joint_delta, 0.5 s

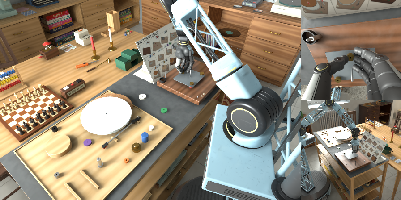R joints 29 53 -43 98 41 51 30, 407 -587 920, -7 3 -100, -49 -87 1, 13, tips 0 -19 176, 30 16 178, 0 17 179, -30 17 179. Torso joints 559. Base. Camera 223 590 1709, 25 -70 -67, -95 -32 -1

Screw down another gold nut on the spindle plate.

R484502475502516513577498t500500499i500500500m500498500r500500500 T499 B500500500
